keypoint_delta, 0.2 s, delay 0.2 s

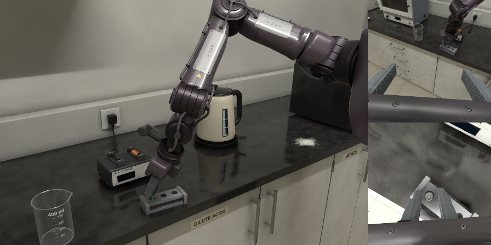R -89 476 784, -38 91 15, 37 0 93, 27. L 301 184 435, -80 41 43, 49 5 87, 110. Camera 538, 0 34 94, 100 0 0

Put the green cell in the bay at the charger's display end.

R499500499506500517494500485 L500500500
